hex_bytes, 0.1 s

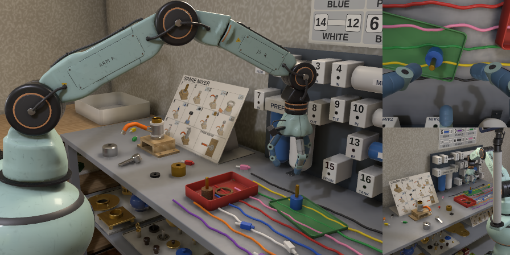R 277 417 1020, 0 100 0, -11 0 99, 64, tips 0 -40 146, 34 20 147, -34 20 146. Base. Camera 547, 0 29 96, 100 1 0

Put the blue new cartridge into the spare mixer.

7D77BB85F8008008008C3800800800800800800800800800800800800
